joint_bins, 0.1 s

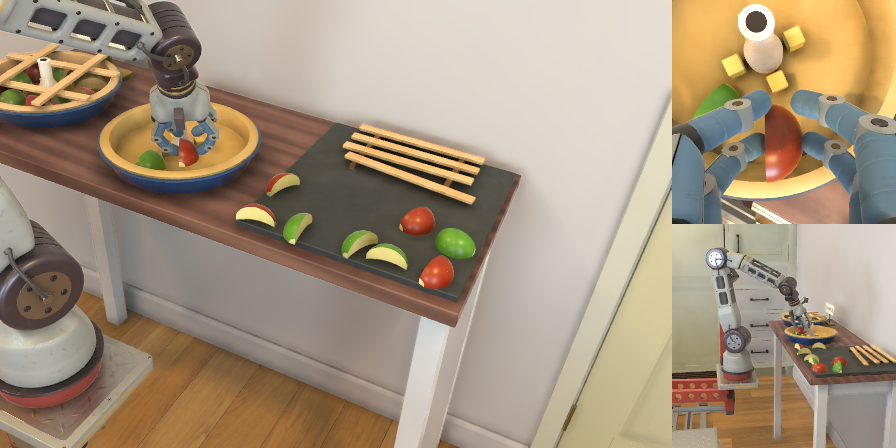R joints 20 -18 134 25 48 23, 667 -42 81, 39 20 -90, 53 -85 5, 13, tips 19 -16 146, 18 13 145, -18 21 147, -18 -21 147. Torso joints 199. Base. Camera -177 -669 683, 75 30 -60, 42 -91 7

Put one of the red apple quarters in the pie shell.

126 129 133 130 121 127 26 128 128 128 128 128 128 128 128 128 128 128 128 128 128 128 128
